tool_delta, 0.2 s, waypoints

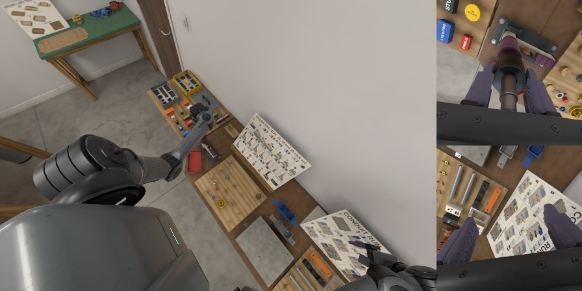R 514 665 -170, 0 100 0, 20 0 98, 94. L -105 821 465, 0 100 0, 79 0 -61, 43. Base. Camera 1054, 0 91 40, 100 0 0

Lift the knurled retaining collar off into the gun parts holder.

R500500500 L501499484500500500491 B500500500
